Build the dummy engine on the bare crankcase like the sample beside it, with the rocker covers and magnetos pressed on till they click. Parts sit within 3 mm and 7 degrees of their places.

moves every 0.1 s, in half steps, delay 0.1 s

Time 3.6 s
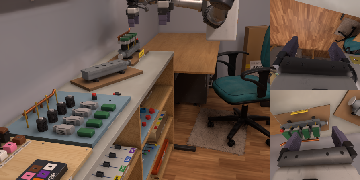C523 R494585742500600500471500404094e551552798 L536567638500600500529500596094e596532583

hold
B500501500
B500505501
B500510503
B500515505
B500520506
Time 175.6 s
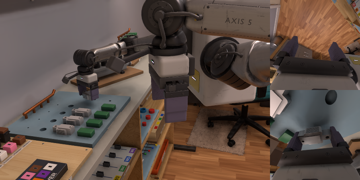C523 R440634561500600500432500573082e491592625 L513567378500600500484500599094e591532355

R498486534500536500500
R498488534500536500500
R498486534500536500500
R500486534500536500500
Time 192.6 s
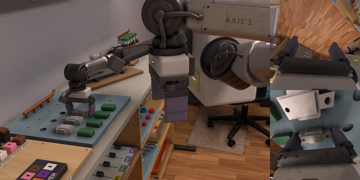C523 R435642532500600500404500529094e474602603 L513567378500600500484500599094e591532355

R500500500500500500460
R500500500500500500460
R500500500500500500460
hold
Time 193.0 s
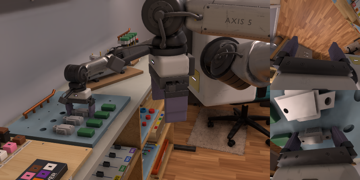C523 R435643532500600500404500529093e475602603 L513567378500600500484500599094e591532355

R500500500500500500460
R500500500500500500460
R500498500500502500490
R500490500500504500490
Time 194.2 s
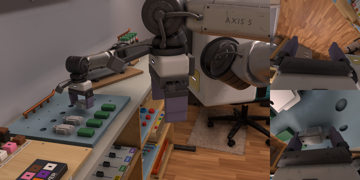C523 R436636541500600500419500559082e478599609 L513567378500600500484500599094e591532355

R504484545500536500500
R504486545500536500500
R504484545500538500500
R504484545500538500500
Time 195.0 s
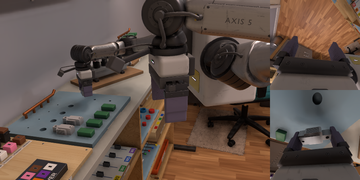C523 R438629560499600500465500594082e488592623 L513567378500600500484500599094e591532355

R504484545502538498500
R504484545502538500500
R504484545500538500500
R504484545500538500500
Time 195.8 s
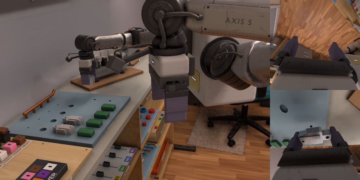C523 R439621580500600500522500598082e500585633 L513567378500600500484500599094e591532355

R504486547500538500500
R504484545500538500500
R503484543500536500500
R502484545500536500500
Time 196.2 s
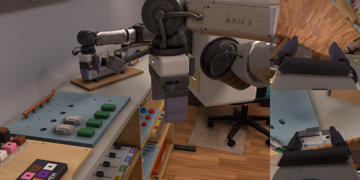C523 R440618590500600500549500587082e506580638 L513567378500600500484500599094e591532355

R504484545500538500500
R504484545500538500500
R504484545502538500500
R504484545502536500500
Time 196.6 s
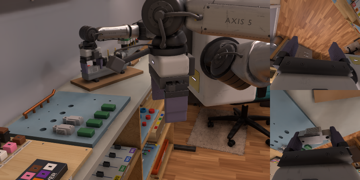C523 R441615600500600500572500569082e511576641 L513567378500600500484500599094e591532355

R504484547500536500500
R504484545500538500500
R504484545500538500500
R504484545500538500500
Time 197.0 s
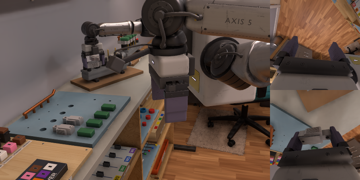C523 R442611610500600500589500546082e516572643 L513567378500600500484500599094e591532355

R504484545500538500500
R504486545500536500500
R504486545500536500500
R504486547500538500500
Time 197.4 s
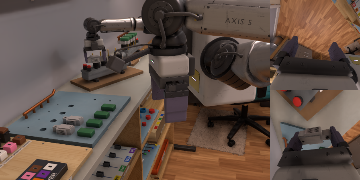C523 R443608620500600500598500519082e520569644 L513567378500600500484500599094e591532355

R502488547500538500500
R502490545500538500500
R504490545502538500500
R504490547502536500500
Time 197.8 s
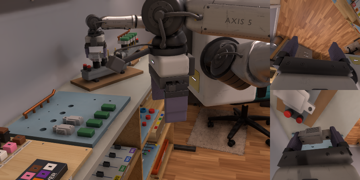C523 R444606630500600500599500490082e523566645 L513567378500600500484500599094e591532355

R504490547500536500500
R504492547500538500500
R504494547500538500500
R504494547500538500500
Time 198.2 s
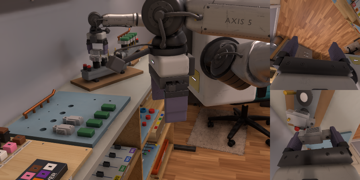C523 R445604641500600500592500462082e526564646 L513567378500600500484500599094e591532355

R504494547500536500500
R504496545500534500500
R505496541502532500500
R504496535502528500500
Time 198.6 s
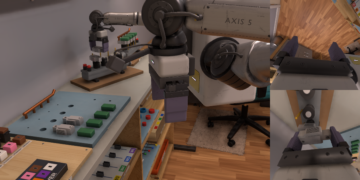C523 R445603651500600500579500438082e526564646 L513567378500600500484500599094e591532355

R503496527500522500500
R502498518500514500500
R500498512500508500500
R499500506500504500500
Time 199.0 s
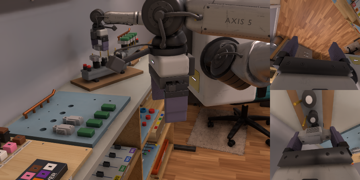C523 R446602656500600500569500427082e527563646 L513567378500600500484500599094e591532355

R500500502500502500500
hold
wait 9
R502502500
R504504502
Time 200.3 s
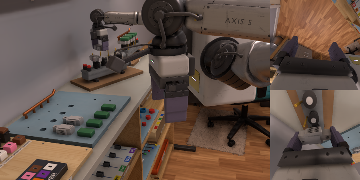C523 R446602657500600500568500426082e526564646 L513567378500600500484500599094e591532355

R507506507
R507506507
R507504507
R505506505
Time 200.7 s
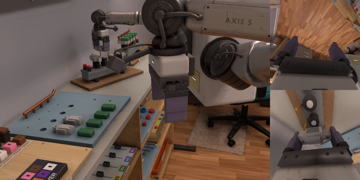C523 R447603658500600500568500426082e528563646 L513567378500600500484500599094e591532355

R505506505
R507506507
R507506507
R505508505
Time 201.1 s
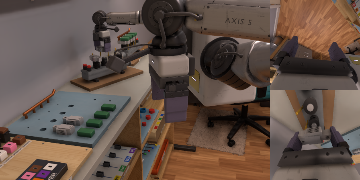C523 R449605659500600500568500426082e529562646 L513567378500600500484500599094e591532355

R504510502
R502510502
R500510500
R500510500
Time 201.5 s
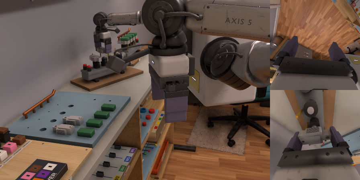C523 R450607660500600500568500426082e530561646 L513567378500600500484500599094e591532355

R500512500
R500510500
R498510500
R498510500
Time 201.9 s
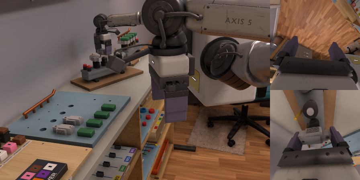C523 R450609660500600500568500426082e530561646 L513567378500600500484500599094e591532355

R500512500
R502512500
R500510500
R500510500
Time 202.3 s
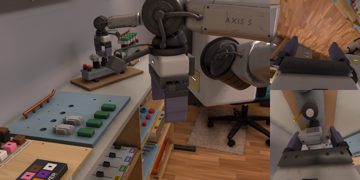C523 R450612660500600500568500426082e530561646 L513567378500600500484500599094e591532355

R500512500
R500510500
R500510500
R500510500
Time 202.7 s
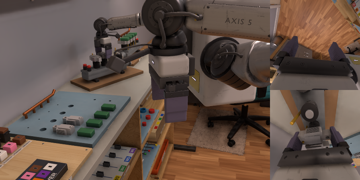C523 R449614660500600500568500426082e530562646 L513567378500600500484500599094e591532355

R500508500
hold
hold
R500500500
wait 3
R500500500500500500512
hold
hold
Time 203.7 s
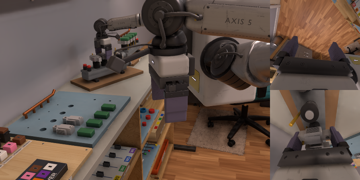C523 R449615660500600500568500426082e530562646 L513567378500600500484500599094e591532355

hold
hold
hold
R500496500
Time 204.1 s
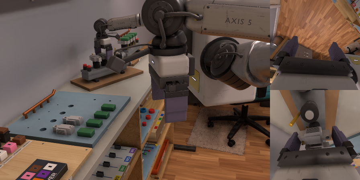C523 R449615660500600500568500426094e530562646 L513567378500600500484500599094e591532355

R500486500
R500472500500498500500
R500462500500492500500
R500458498500484500500
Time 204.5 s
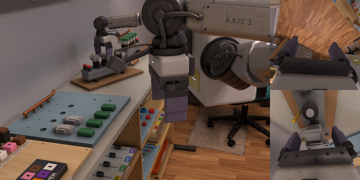C523 R449610660500600500570500428094e530561646 L513567378500600500484500599094e591532355

R499462492500476500500
R497470479500468500500
R493484463500464500500
R492496451500464500500
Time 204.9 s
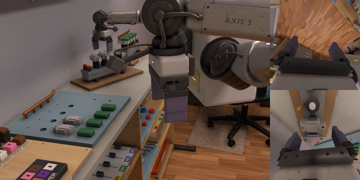C523 R449604657500600500582500443094e530561646 L513567378500600500484500599094e591532355

R493500447500464500500
R493502447500464500500
R493504447500462500500
R493504447498462500500
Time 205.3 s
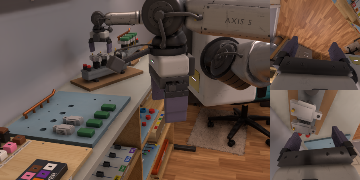C523 R447604643500600501596500472094e529562646 L513567378500600500484500599094e591532355

R493504447498464500500
R491506444500464500500
R493508445500464500500
R493508447500464500500
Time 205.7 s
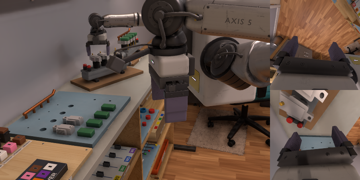C523 R446605633500600500600500496094e527563646 L513567378500600500484500599094e591532355

R493510447500462500500
R493510447500462500500
R493510447500464500500
R493510447498464500500
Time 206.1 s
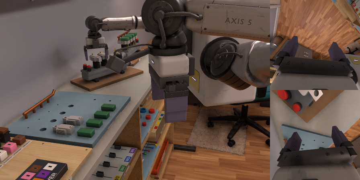C523 R444607621500600501597500524094e523567645 L513567378500600500484500599094e591532355

R493512447498464500500
R492512449500464500500
R491512446500464500500
R491512446500464500500
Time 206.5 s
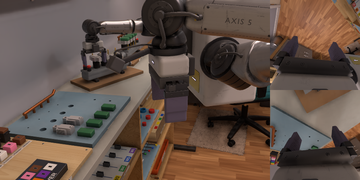C523 R443610609500600500587500550094e517572643 L513567378500600500484500599094e591532355

R493512447500462500500
R494512449500462500500
R493512447500464500500
R493512447500464500500e468516484
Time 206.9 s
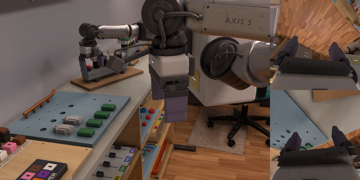C523 R441612598500600500569500573094e511577640 L513567378500600500484500599094e591532355

R493512447500464500500e466514482
R492512449500464500500e466522480
R493514447500464500500
R493512447498462500500
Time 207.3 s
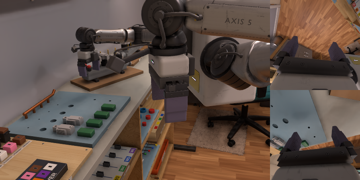C523 R439615586500600501546500589094e504582636 L513567378500600500484500599094e591532355

R493512447498462500500
R492512449500464500500
R493512447500464500500
R493512447500464500500
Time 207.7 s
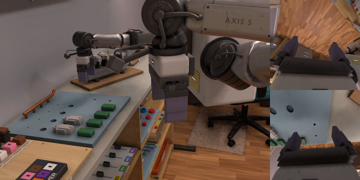C523 R438618574500600500519500598094e496587631 L513567378500600500484500599094e591532355

R492512449500464500500
R492512449500464500500
R493512447500464500500
R491512446500464500500
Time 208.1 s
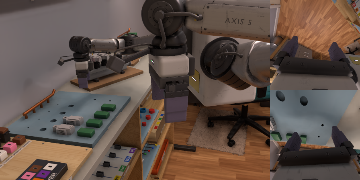C523 R436620563500600500491500600094e489591624 L513567378500600500484500599094e591532355

R491512446500462500500e468502470
R493512447500462500500e467492472
R492512449500464500500e469498470
R492512449500464500500
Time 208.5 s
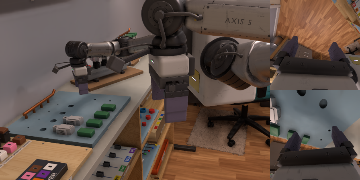C523 R434623551500600500463500593094e482592617 L513567378500600500484500599094e591532355

R493512447500464500500
R493512447500464500500
R493512447498464500500
R493512447498464500500
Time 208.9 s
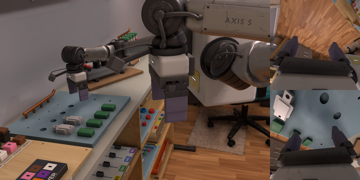C523 R433626539500600500439500579094e475594609 L513567378500600500484500599094e591532355

R493512447500462500500
R493512447500462500500
R493512447500464500500
R492510451500466502500
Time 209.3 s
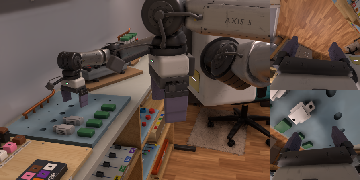C523 R431628527501600500419500559094e469596599 L513567378500600500484500599094e591532355

R494510453500466502500
R495510457500470500500
R496508465500476500500
R495506473500482500500
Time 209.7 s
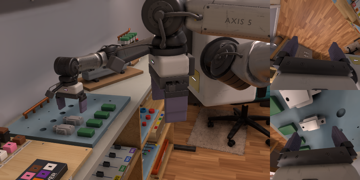C523 R430631517500600500407500538094e465597591 L513567378500600500484500599094e591532355

R496504481500488500500
R499502490500494500500
hold
R500500500
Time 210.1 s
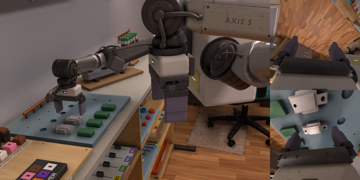C523 R430631514500600501405500530094e464597587 L513567378500600500484500599094e591532355

hold
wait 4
R500514500498498500500
R500528502
R502540502
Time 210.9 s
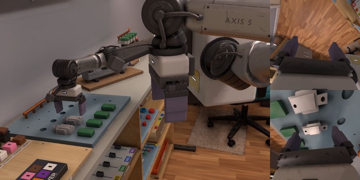C523 R429632514500600500404500530094e464598587 L513567378500600500484500599094e591532355

R502544500
R502538500
R500526500
R498514500
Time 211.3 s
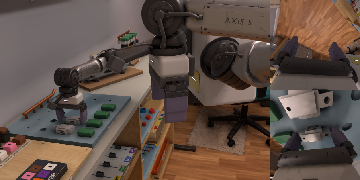C523 R430641514500600500404500529094e466601587 L513567378500600500484500599094e591532355

hold
hold
R500498500500500500460
R500498500500500500460
R500500500500500500460
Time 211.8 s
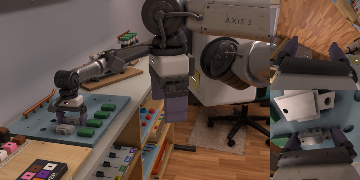C523 R430643514500600500404500529094e466602587 L513567378500600500484500599094e591532355

hold
R500500500500500500460
R500500500500500500490
R500498500500500500490
R500490500500502500490
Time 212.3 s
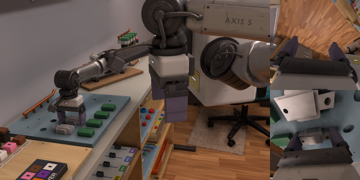C523 R430643514500600500404500529082e466602587 L513567378500600500484500599094e591532355

R500480500500506500500
R500472502500514500500
R501468506500522500500
R504468519500528500500
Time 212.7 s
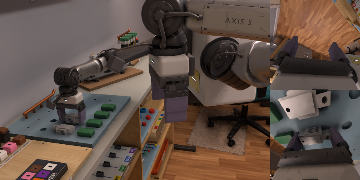C523 R430639514500600500406500534082e465601587 L513567378500600500484500599094e591532355

R506472533500532500500
R508478545500536500500
R509484554500538500500
R511486558500538498500
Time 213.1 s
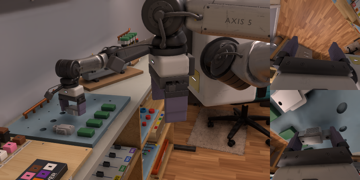C523 R431633521500600499417500556082e467599593 L513567378500600500484500599094e591532355

R511486558500538498500
R511486558500536500500
R509484558500536500500
R509484558502538500500
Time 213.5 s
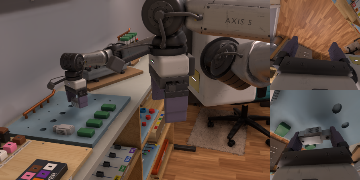C523 R433630533500600499436500577082e473597604 L513567378500600500484500599094e591532355

R511486558500538500500
R511486558500538498500
R511486558500538498500
R509486558500538500500
